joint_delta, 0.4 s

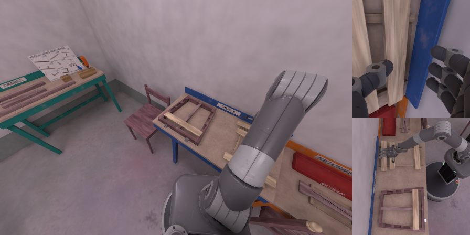R joints 28 40 -11 109 -17 -6 17, 602 -419 116, 45 -40 -80, 72 -36 59, 58, tips 0 -42 176, 30 39 178, 0 39 178, -30 39 178. Torso joints 770. Base. Camera 17 163 854, 63 5 -77, 8 -100 0

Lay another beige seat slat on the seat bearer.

R693543679355431786303499t500500500i500500500m500500500r500500500 T499 B500500500
